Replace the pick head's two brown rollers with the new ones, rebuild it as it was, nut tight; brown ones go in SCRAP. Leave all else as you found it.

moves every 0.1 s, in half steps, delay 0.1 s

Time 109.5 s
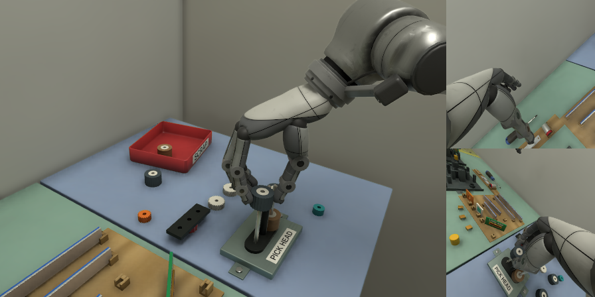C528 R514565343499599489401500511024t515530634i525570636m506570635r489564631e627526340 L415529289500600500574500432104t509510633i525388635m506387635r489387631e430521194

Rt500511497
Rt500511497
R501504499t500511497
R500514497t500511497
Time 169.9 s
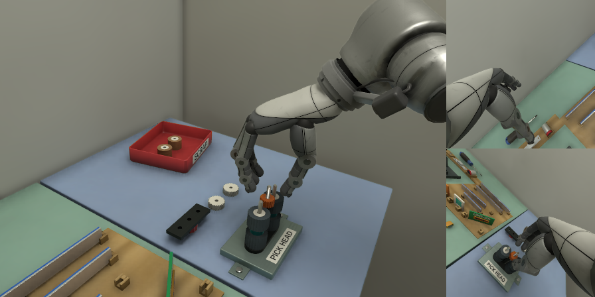C528 R516562349498600500405498530038t514523634i525577636m506578636r489574631e628525340 L415529289500600500574500432104t509510633i525388635m506387635r489387631e430521194

R469490583500502500500r500506500
R465516596
R467538593501504499500
R475560576
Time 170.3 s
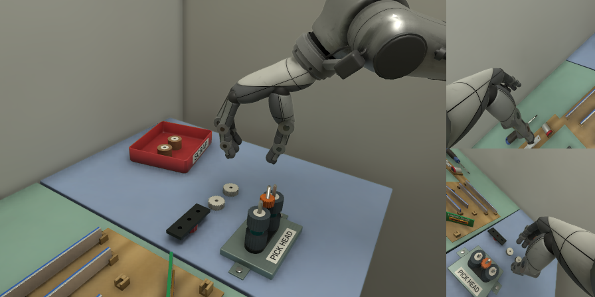C528 R510562367499600500405499531044t514521634i525581636m506580636r489581631e620522346 L415529289500600500574500432104t509510633i525388635m506387635r489387631e430521194

R482576554501502501500
R490578531
R496570513
R499550501
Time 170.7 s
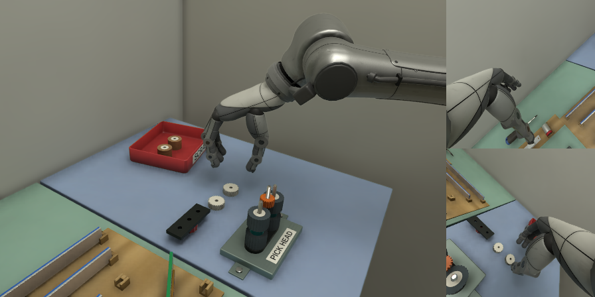C528 R506577378499600499406499533044t514521634i525581636m506580636r489581631e614528344 L415529289500600500574500432104t509510633i525388635m506387635r489387631e430521194

R501530499
R500512497
hold
hold
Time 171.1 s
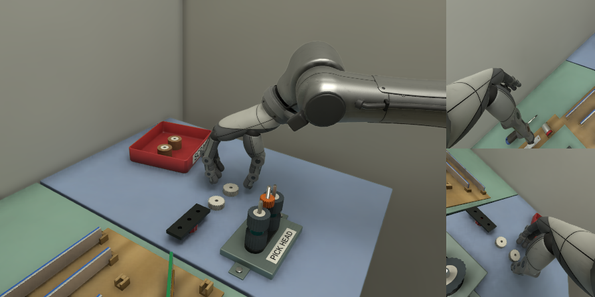C528 R506583379498600500406499533044t514521634i525581636m506580636r489581631e614530343 L415529289500600500574500432104t509510633i525388635m506387635r489387631e430521194

hold
R503510497t501504500i500495500m500495500r500497500
R503520497t501508500i500492500m500492500r500493500
R501518499t502511500i500489499m500489499r500490500
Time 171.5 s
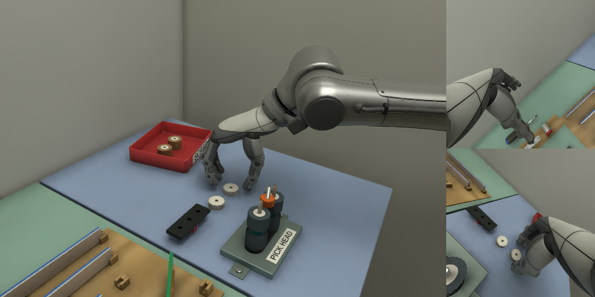C528 R506586378498600500406498533036t514524634i525577636m506576636r489578631e614531342 L415529289500600500574500432104t509510633i525388635m506387635r489387631e430521194

R501508499t502511500m500494499r500489500
R501502499t501504500i500494500m500494500r500495500
Rt500498500i500496500m500495500r500495500
Rt500501499i499499500m500499500r500496500
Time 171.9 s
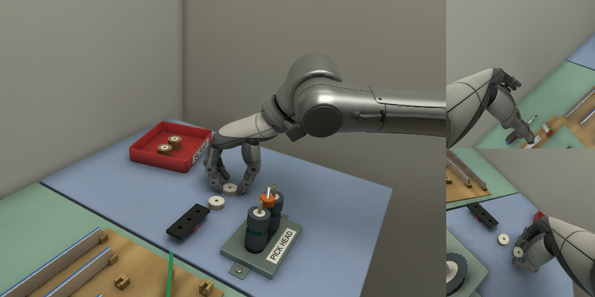C528 R506587379498600500406498533022t515530634i525569636m506568636r489569631e614531342 L415529289500600500574500432104t509510633i525388635m506387635r489387631e430521194

Rt500503499m500502499
Rt501506499i500500499m500500499r500496500
Rm500499500
Ri500498500m500498500
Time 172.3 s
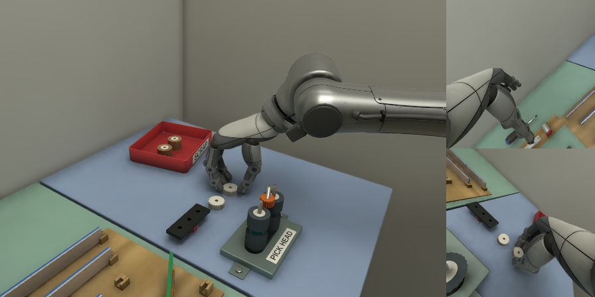C528 R506587379498600500406498533021t515532634i525570635m506569635r489564631e614531342 L415529289500600500574500432104t509510633i525388635m506387635r489387631e430521194

R501496496
R501486496
R501470499
R501450499
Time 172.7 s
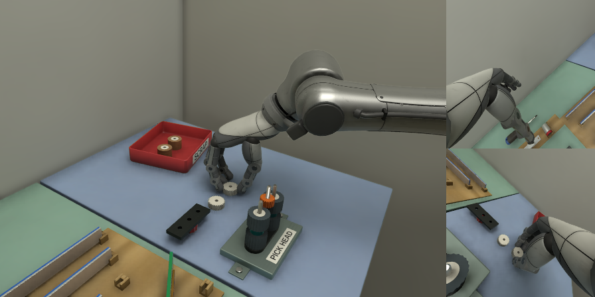C528 R506584378498600500406498533021t515532634i525570636m506569635r489563631e614530342 L415529289500600500574500432104t509510633i525388635m506387635r489387631e430521194

R503434494500502500500
R505426489
R508426483500504500500
R513428474500506500500
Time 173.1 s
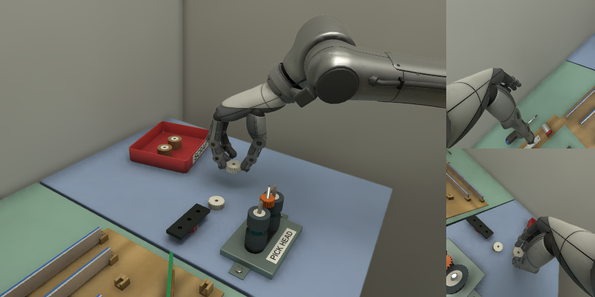C528 R507570377498600500406498535021t515532634i525570636m506569635r489563631e617525345 L415529289500600500574500432104t509510633i525388635m506387635r489387631e430521194

R520434464500508500500
R528446447499512499500
R536460432499514499500
R540476425500516500500
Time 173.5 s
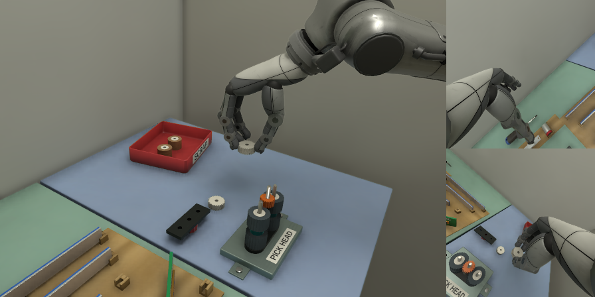C528 R513558366498600501409498542021t515532634i525570636m506569635r489563631e623523344 L415529289500600500574500432104t509510633i525388635m506387635r489387631e430521194

R540490425500518500500
R533504435499514499500
R524516451499510499500
R512520473499506499500
